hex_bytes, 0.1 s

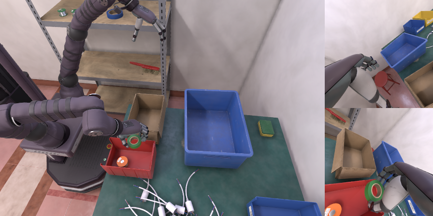R -140 719 400, 9 99 -11, 75 0 66, 55, tips 15 6 140, 21 76 141, 4 75 141, -13 69 136, -27 71 121. L -79 466 788, 0 100 0, -99 0 14, 114, tips 15 24 137, 21 -109 141, 4 -109 140, -13 -110 136, -28 -111 118. Camera 933, -2 78 63, 100 2 0

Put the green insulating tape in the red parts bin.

7BC79B8498157F986AA6B800800800800800800800800800800800800800800800800800800800800800000800800800800800800800800800800800800800800800
